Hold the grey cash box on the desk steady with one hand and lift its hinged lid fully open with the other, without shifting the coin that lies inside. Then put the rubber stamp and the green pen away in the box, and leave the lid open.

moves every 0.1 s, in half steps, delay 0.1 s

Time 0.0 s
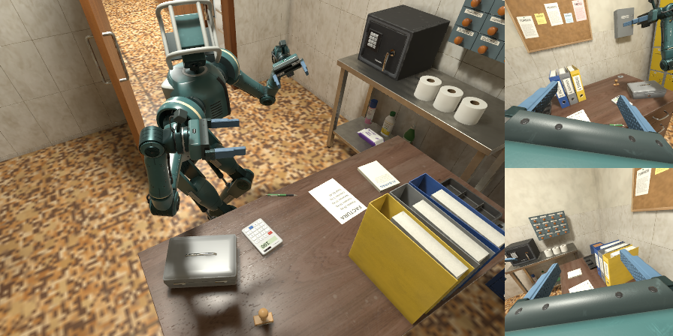C545 R489624397598507518518495402110e423694399 L533658526518507402409540486110e508723603

hold
R500494500 L500494500
R500480500e500480500 L500480500e502480501
R500464500e500464500 L500464500e500464500
R500454500e500454500 L500452500e500454500
R500454500e500454500 L500454500e500454500
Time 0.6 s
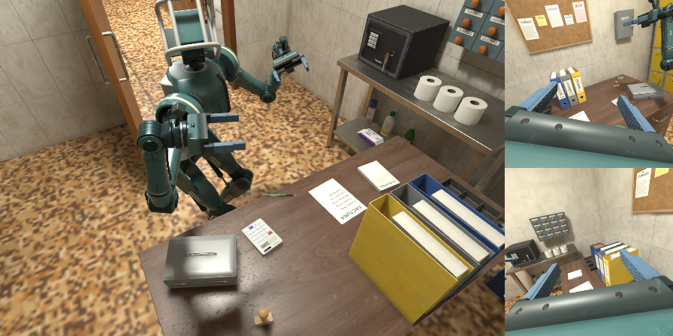C545 R489618397598507518518495402110e422689399 L533652526518507402409540486110e509719603

R500460500e502460501 L500462500e496460501
R500476500e503476503 L500478500e494476500
hold
hold
hold
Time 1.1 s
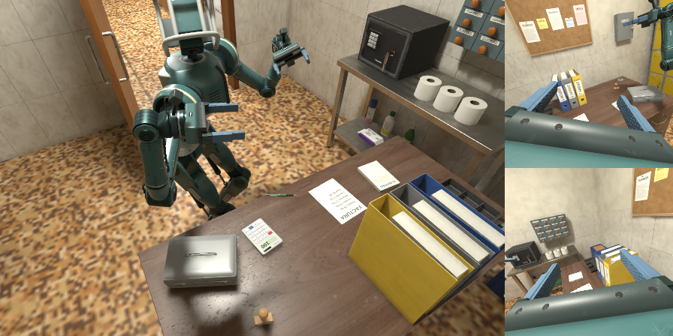C545 R489612397598507518518495402110e423681399 L533646526518507402409540487110e508711603

hold
hold
hold
R499496502501498498500
R500492506499496496500
R502486513498494491500e496500501
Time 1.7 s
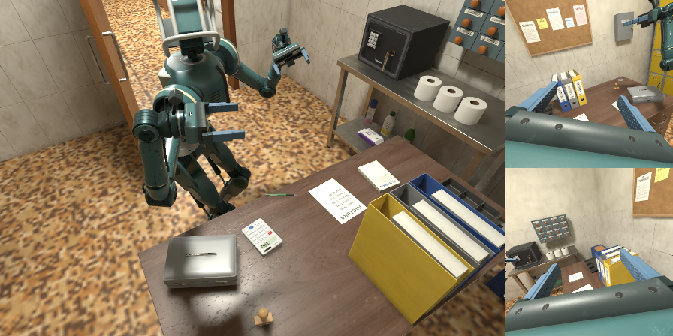C545 R489611398598506518519495402110e423681399 L533645526518507402409540486110e508711603

R501478517500490487500e487500500
R500472521501488484500e492498500
R499466525502486480500e494502500
R498460529503484476500e489502501
R493452529504482472500e487500500
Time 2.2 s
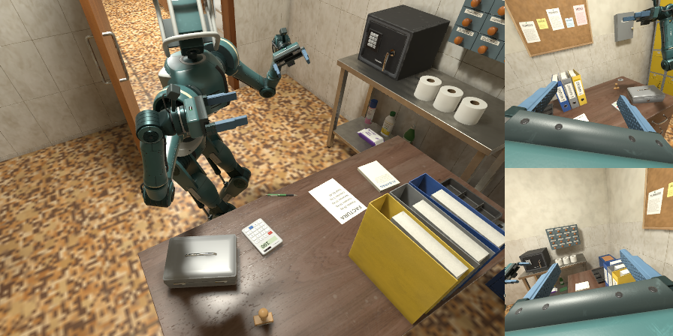C545 R489604403596492528528492404110e421681399 L533645526518507402409540486110e508711603

R487446528507482469500e489500501
R484442524512482468500e489500501
R480436519515482465500e483498501
R476434511520484462500e485498502
R473430500526486462500e485498502
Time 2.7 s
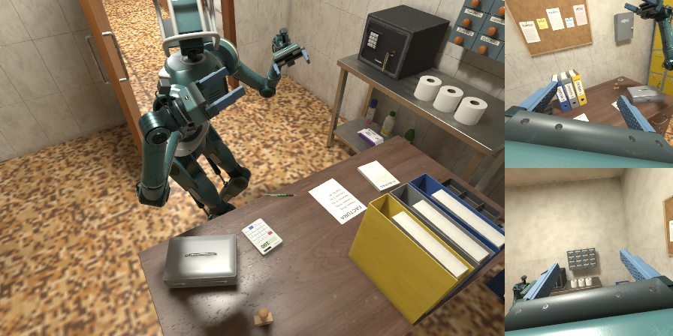C545 R485589410583462541540490409110e417681399 L533645526518507402409540486110e508711603

R472430487530488463500e487498500
R471434470536490465500e481496501
R474440455541494467500e483496501
R478448435549498469500e485496502
R485458418554502474500e483494501
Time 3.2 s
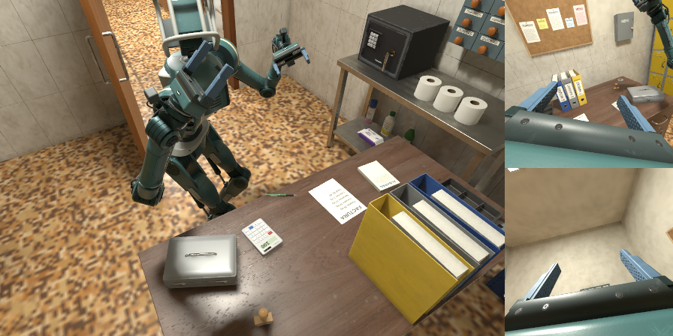C545 R478572403562427529547505412110e413679399 L533645526518507402409540486110e508711603

R496476403560506481500e483492501
R506496391564510488500
R517518382568512497500
R526542378569514506500e485488500
R538568382569516515500e492492500
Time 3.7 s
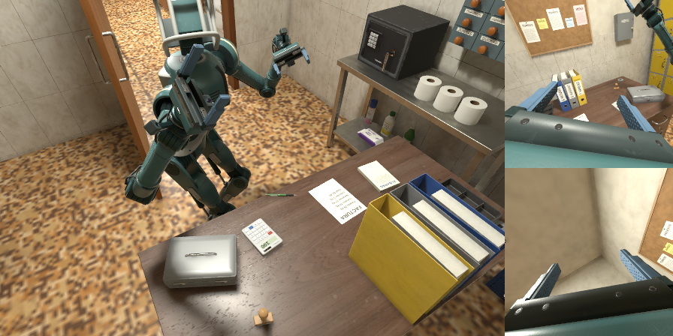C545 R479570375553418479543547423110e409677399 L533645526518507402409540486110e508711603

R548596389570516525500e492490500
R551618400569516533500
R548638418569514542500
R546656439565512549500
R539668460561510554500
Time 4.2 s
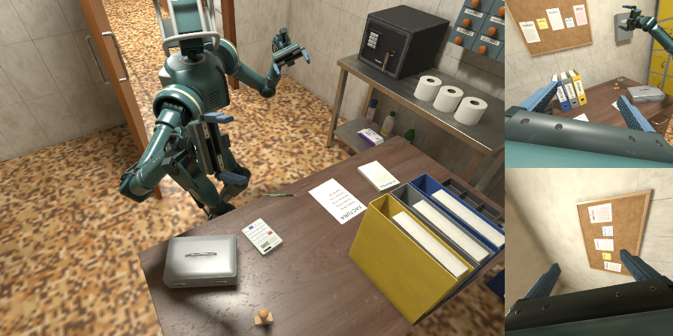C545 R491599349564463432514592464110e406674399 L533645526518507402409540486110e508711603

R529678481559506562500
R517696499556502571500e492486500
R502730507550498584500e484496504
R484746506537492591500e481506507
R462738501524486587500e478516510
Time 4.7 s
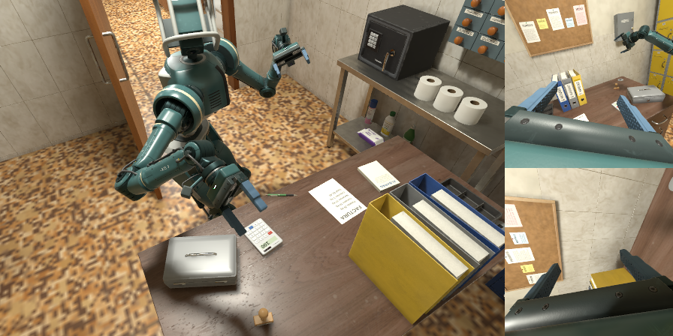C545 R496652347559540430452587509110e403672400 L533645526518507402409540486110e508711603

R446716498517484576500e473520513
R434694499513482569500e468520515
R426672503511480562500e468514515
R422650510511480553500
R423628514513482548500
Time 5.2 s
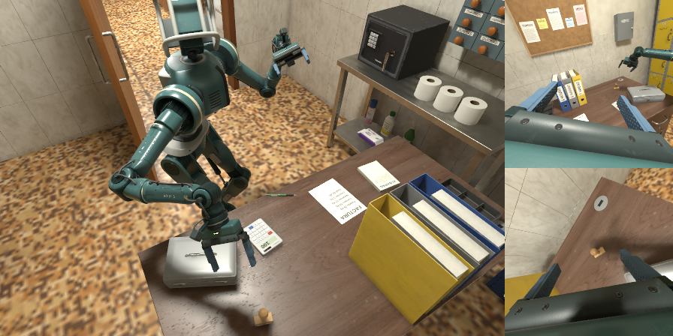C545 R480704347529578445408539506110e396676403 L533645526518507402409540486110e508711603

R424608515513484541500
R431592515510486536500
R439572515508488530500e483496507
R448556512508492523500
R462538509507494517500
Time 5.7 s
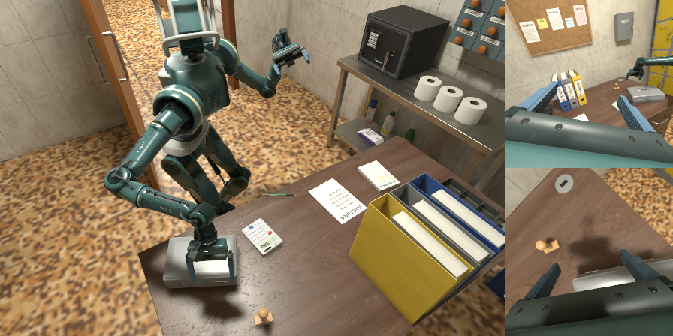C545 R462729350508589455400506495110e390679406 L533645526518507402409540486110e508711603

R475524507505496510500
R488512505
hold
hold
hold
R502518501e504510501
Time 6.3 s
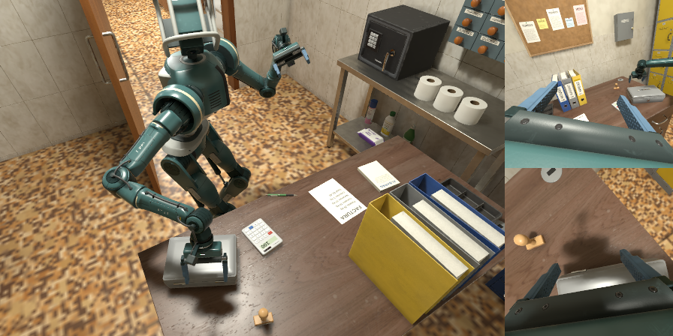C545 R458734352503591458400500493110e388679407 L533645526518507402409540486110e508711603

R502540501e505520504
R501556502e508520502
R501558504500500500500
R501544511
R502528515500498500500
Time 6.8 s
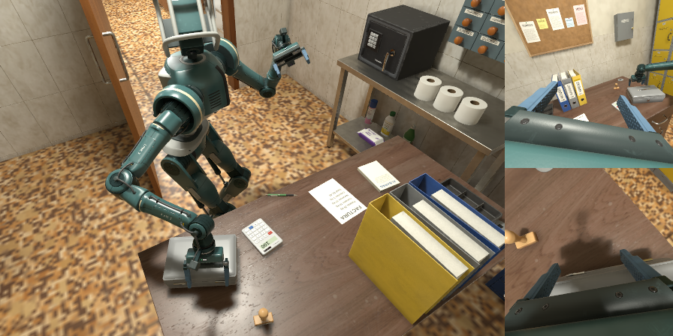C545 R458744352503591458400500493110e390682408 L533645526518507402409540486110e508711603

R504512520500494500500
R510504522500492500500
R513500527500488500500
R514502536502484501500
R515504540502482501500
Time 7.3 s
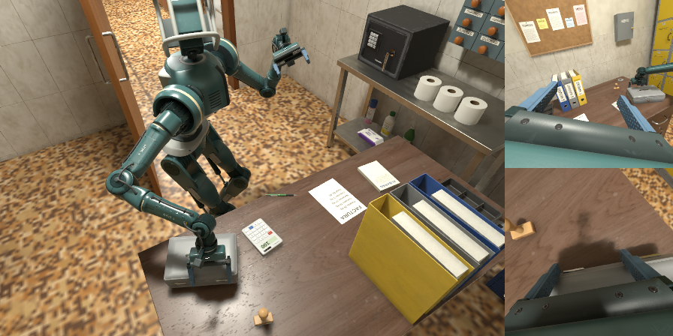C545 R460747357505590457401500488110e389683409 L533645526518507402409540486110e508711603

R514504542502482501500
R514504544501480502500
R512504543501480502500
R510504543502482501500
R509504540502484501500e488514513
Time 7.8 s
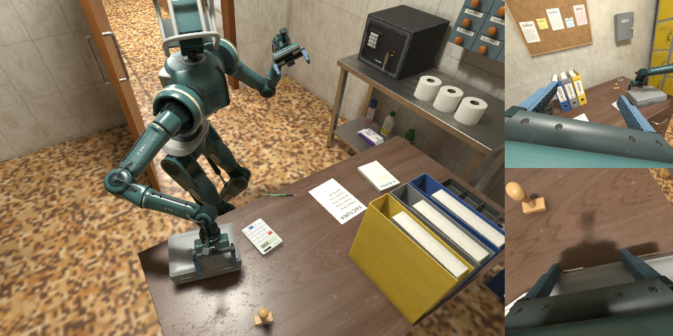C545 R464747367512590459404500472110e387683410 L533645526518507402409540486110e508711603

R507504538500484500500e488524517
R506504535500486500500e489520515
R503504532502488501500e490510512
R501504530502488501500
R502504528502490501500
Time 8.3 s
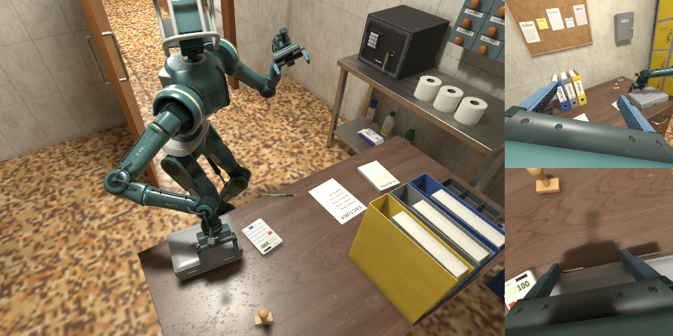C545 R466747375517590460408500460110e384687413 L533645526518507402409540487110e508711603

R501504525502492501500
R499504516502494501500
hold
hold
R500486500498500499500 L491514487501502502460
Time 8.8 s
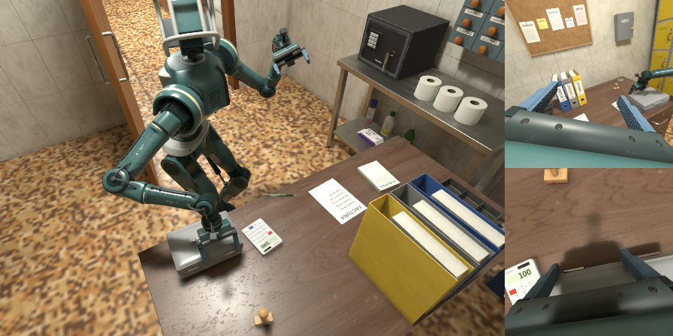C545 R467747379519590462411500455110e383687414 L533645526518507402409540486110e508711603

R501468496494502498500 L481532471503502503460
R502456494485504493500e486518519 L477552453505504506460
R497458497478506489460e481536534 L476566441504506507460
R496460499471508487460e478536537 L473574429506506508500
R496466501469508486460 L469576428506506508500
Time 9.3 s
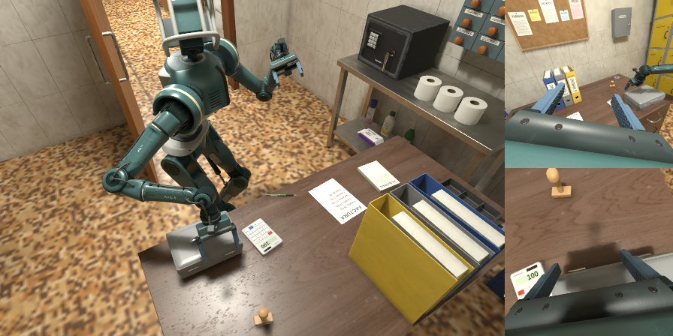C545 R467740379522585453410500457105e380690418 L528655517514510402407536490081e503716600

R496474501469508486460 L465576431506506508500
R494482500468510488460 L458578433506506508500
R496488501468510488460 L451576435506506508500
R495490503468510488460 L448576438508506509500
R494492505467510490460 L444576443508506509500e445530475
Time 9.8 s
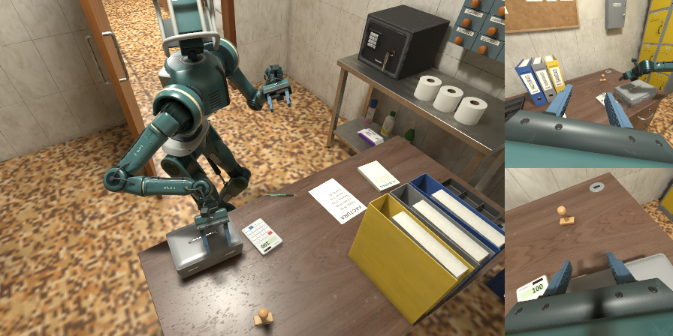C545 R465733379526566429406499465060e376696425 L518675498508516402405530497059e493726593

R491492508467510490460 L440574444505506510500e440530476
R487494515467510490460 L437572445505506510500e441526480
R481494521467510490467 L437572447506506508500
R476494530467510490500 L439574446508506509500
R469494539467510490500 L440576442508506509500
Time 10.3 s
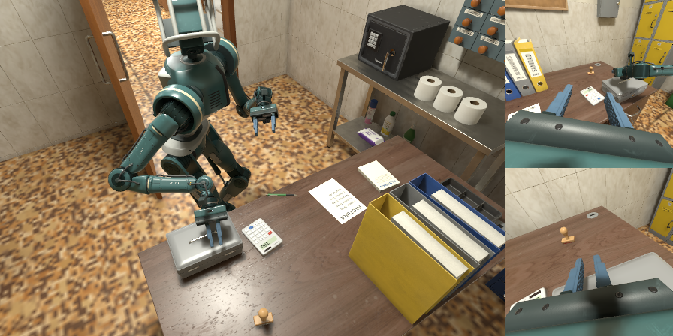C545 R462732382523540411403499474015e374704435 L502695483501522402403522504059e478733587

R460494555467508492500 L445576440506506508500
R453496567467508492500 L448576438506506508500
R446500576473508494500 L450576439505506510500
R443504579478506496500 L452574437506508508500e499500481
R442508583486502498500 L450576437508508509500e520496483
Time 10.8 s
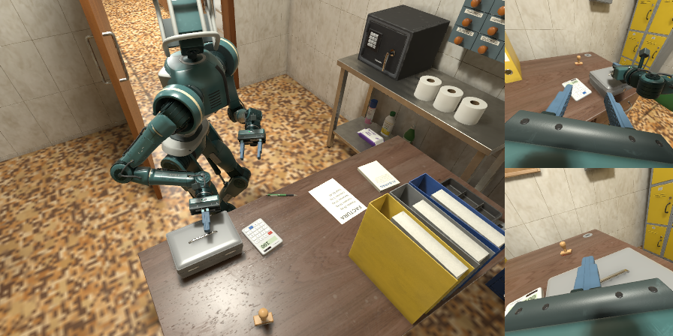C545 R451731398518512402402500482000e368707451 L488714467494527404401514510059e467735581

R444512581 L454576438508506509500e535492481
R448520576498496499500 L453576440505506510500e530492476
R450532568502494501500 L453576440505506510500e531490467
R459548554504492501500 L455570442506504508500e527488460
R469556541506492502500 L461562449507504506500e525486459
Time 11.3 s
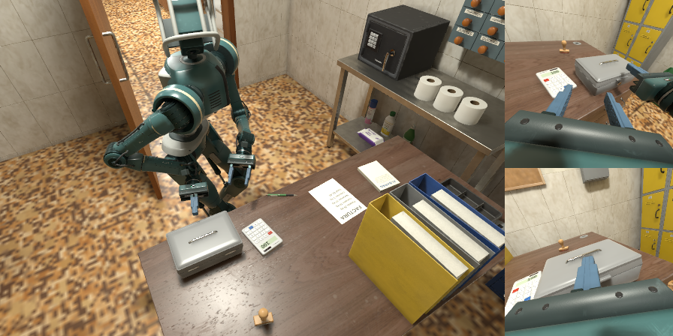C545 R437736418520507402402500480000e359699463 L474734451485532406402505517059e473734575

R479552527504494501500 L470548460505504506500e517488465
R487538517504496501500 L481532473503504505500e516490474
R493520508 L491518487e512494487
Le506496495
L500500500
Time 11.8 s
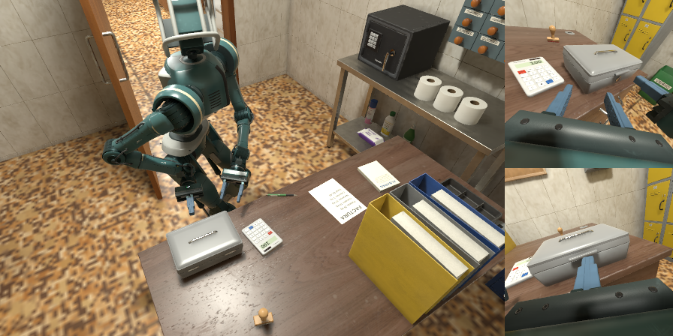C545 R432747425525510404403500475000e358698464 L467746441481534408402500520059e478731567

hold
R501502498 L501502498
R501506496 L498510485e515492484
R500510492 L492520470502502501500e531482467
R500514485 L490528457502504499500e535474454
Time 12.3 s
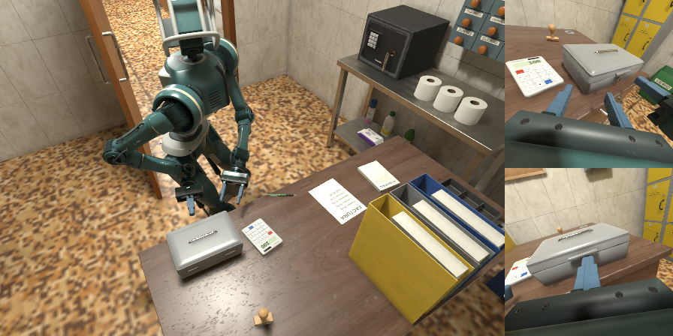C545 R432747425525511404403500475000e358698464 L467747439481534408402500520059e479730566

R501518484500498500500 L489532453502506499500
R503518484 L489532453
R503516484 L490526457502504501500
R503512484 L492518464
R503510484 L495512474500500500497
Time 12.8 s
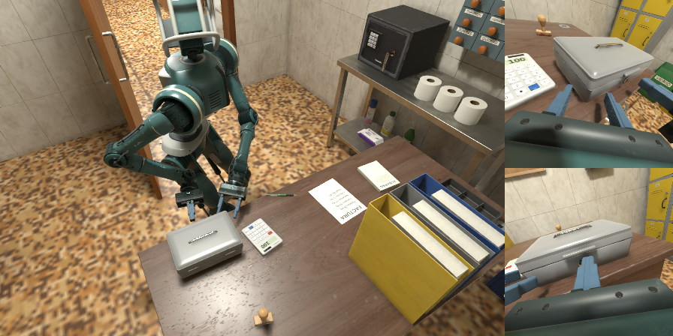C545 R432751421526510404403500474000e359700462 L464755427477536409403500524059e484723552

R505508485 L494508484500500500496
R506506487 L497504491
R505504489 L501502496501500498497
R505502491
R505502491
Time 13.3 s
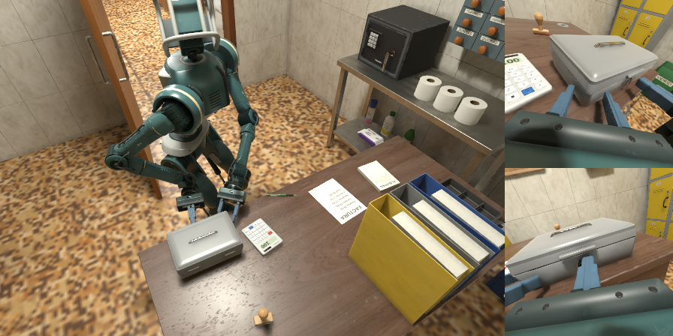C545 R434753417525510404403500474000e361701461 L463756425477536410403500525053e485720547

R504500493 L501500498499498502497
R502500494
R501500498 L502498499500500500497
hold
hold
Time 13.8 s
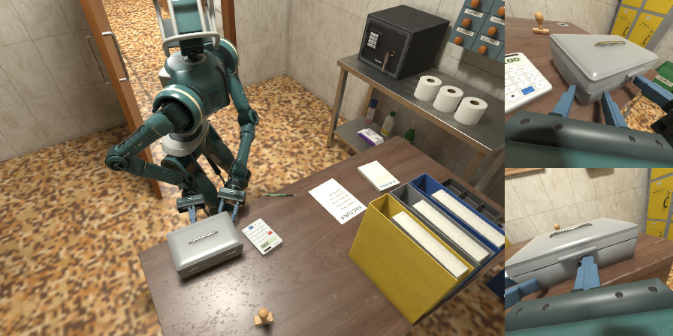C545 R434753416525510404403500474000e361702460 L463756425477536410403500525048e485720547

hold
R501492498
R504482495
R504476495498498499500
R501472496496500499500 L501500498500498500497
R501466496494502498500 L499500498500498500509
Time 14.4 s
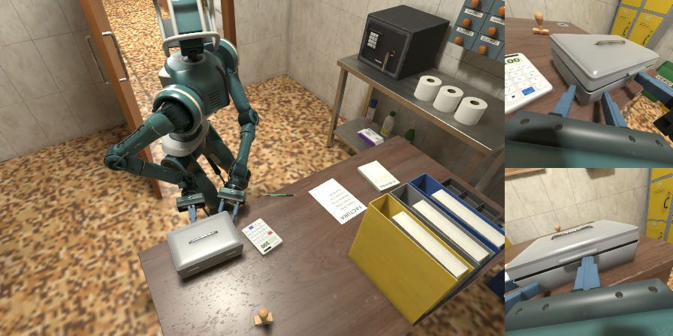C545 R435750415526510404403500474000e360700459 L463756425477536410403500525048e485720547

R501462496492506500500
R504456493492508500500 L501500498500500500497
R505452491490510497500 L501500498500500500509
R507446485489512497500e506508502
R510440480488514498500e509512498 L498500499499500502497
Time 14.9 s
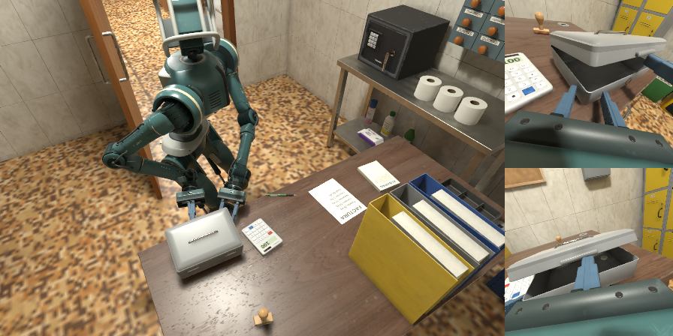C545 R435740414521504402402500479000e359699461 L463756424477536410403500525046e484720547

R514438475488514498500 L500498500500500500509
R517438470486512498500 L498498499498500499497
R519442464488508498500 L498500499
R520446460492504500500
R524450455
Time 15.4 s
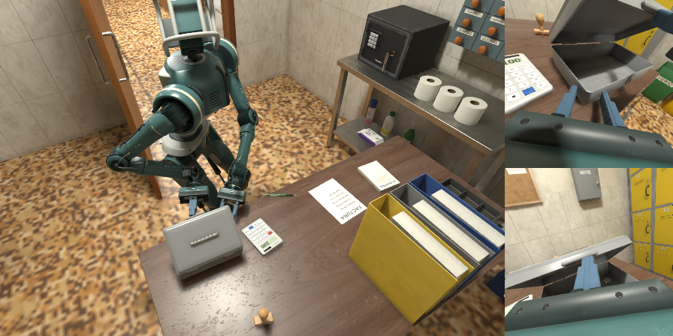C545 R439724407509493401400500491000e363703460 L463756425477536409403500524042e484720547

R525454453498500499500
R528460450e516506461
R528466448
R529472446
R527476445
